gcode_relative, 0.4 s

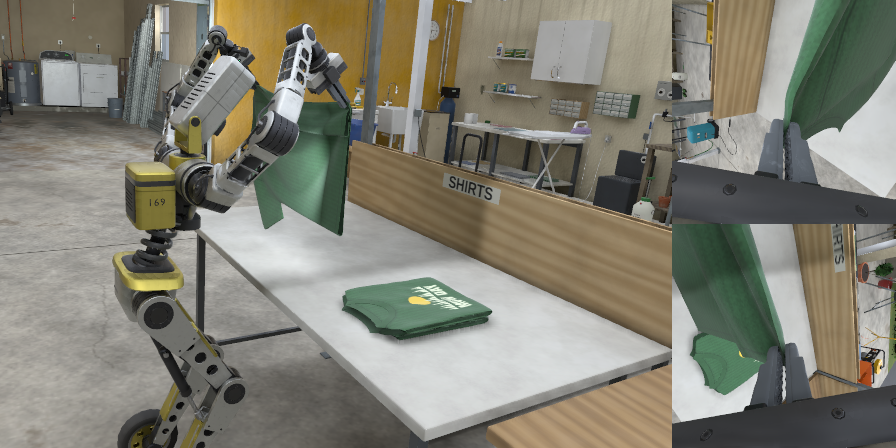R 383 -292 1357, 68 2 -73, 73 2 68, 6. L 374 327 1357, 68 1 -73, -73 0 -68, 4. Base. Camera -441 -1682 1465, 49 83 -27, 87 -49 8

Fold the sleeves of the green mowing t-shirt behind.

T1 G91 G1 X0.2 Y0.2 Z-1.2 A0.0 B0.0 C0.0 S7.2
T2 G91 G1 X0.1 Y-0.1 Z-1.2 A0.0 B0.0 C0.0 S6.1
